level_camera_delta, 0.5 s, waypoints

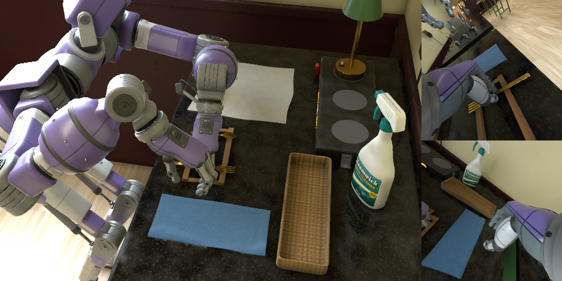R -43 726 704, 0 100 0, 97 0 -22, 38, tips 15 21 124, 21 73 125, 4 73 125, -12 74 122. L -25 891 909, 0 100 0, 13 0 99, 3, tips 15 -33 125, 21 -51 126, 4 -53 124, -12 -52 122. Base. Camera 909, 0 66 75, 100 0 0

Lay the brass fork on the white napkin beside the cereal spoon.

R500500500500500500499t500500500i500500500m500499499r500500500 L501463504500498500497t501487496i500504498m500501500r500501499
